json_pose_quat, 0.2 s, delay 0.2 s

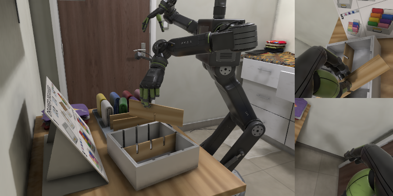R 364 -187 425, 0 0 -100, 100 0 0, 96, tips 15 -12 123, 21 106 124, 4 106 125, -13 107 122, -28 104 102. L 445 477 179, -2 1 -100, -50 -87 0, 1, tips 15 -38 124, 23 -54 125, 6 -54 125, -10 -42 56, -22 -41 51. Base. Camera 507 1311 488, -7 -94 -32, -100 7 0
{"right": {"position": [0.364, -0.187, 0.425], "rotation": [0.001, -0.707, -0.707, 0.001], "gripper": 0.096, "thumb": [0.015, -0.012, 0.123], "index": [0.021, 0.106, 0.124], "middle": [0.004, 0.106, 0.125], "ring": [-0.013, 0.107, 0.122], "little": [-0.028, 0.104, 0.102]}, "left": {"position": [0.445, 0.477, 0.179], "rotation": [0.002, -0.966, 0.259, 0.009], "gripper": 0.001, "thumb": [0.015, -0.038, 0.124], "index": [0.023, -0.054, 0.125], "middle": [0.006, -0.054, 0.125], "ring": [-0.010, -0.042, 0.056], "little": [-0.022, -0.041, 0.051]}, "base": [0.000, 0.000, 0.000]}

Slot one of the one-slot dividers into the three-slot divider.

{"right": {"position": [0.363, -0.187, 0.425], "rotation": [0.000, -0.707, -0.707, 0.001]}, "left": {"position": [0.425, 0.504, 0.181], "rotation": [0.005, -0.920, 0.392, 0.013], "gripper": 0.000, "thumb": [0.017, -0.052, 0.119], "index": [0.022, -0.047, 0.122], "middle": [0.006, -0.047, 0.122], "ring": [-0.011, -0.042, 0.056], "little": [-0.021, -0.041, 0.051]}}
